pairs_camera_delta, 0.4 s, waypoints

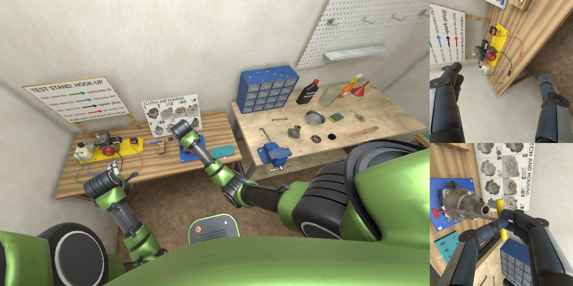R -181 -72 855, -22 -36 91, -16 -90 -40, 0, tips 0 3 138, 12 8 145, -12 9 144. L -458 161 708, -46 -17 87, 39 84 38, 126, tips 0 75 145, 12 -74 147, -12 -74 147. Base. Head -12 58. Camera 1834, 0 -53 -85

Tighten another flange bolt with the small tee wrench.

R: position x=+1 y=+3 z=+4 rotation rx=-0.5 ry=+0.2 rz=-0.1 grip=+1 thumb thumb_x=+0 thumb_y=-10 thumb_z=+5 index index_x=+0 index_y=+2 index_z=+0 middle middle_x=+0 middle_y=+3 middle_z=+0 | L: position x=+0 y=+0 z=+0 | base forward=+0 left=+0 turn_left=+0.0
